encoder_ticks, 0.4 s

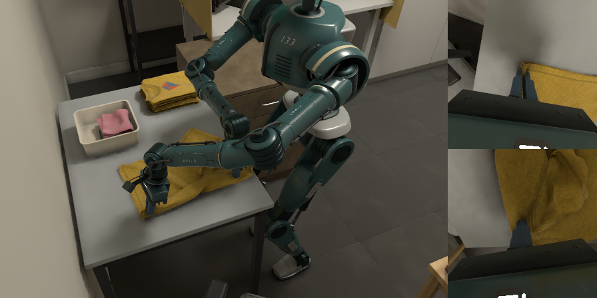R joints 61 -7 -93 88 61 -90 85, 305 126 17, 0 0 -100, 18 -98 0, 0. L joints 79 25 -100 64 76 -62 50, 612 176 32, 24 1 -97, 8 -100 1, 4. Torso joints 391. Base. Camera 694 967 988, -28 -68 -68, -92 38 0
2740,1972,990,3047,2745,1026,3015,0,2943,2337,909,2782,2917,1339,2611,4,391,0,0,2048

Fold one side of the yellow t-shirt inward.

2737,1972,987,3043,2744,1031,3012,0,2936,2310,917,2735,2914,1361,2556,3,391,0,0,2048
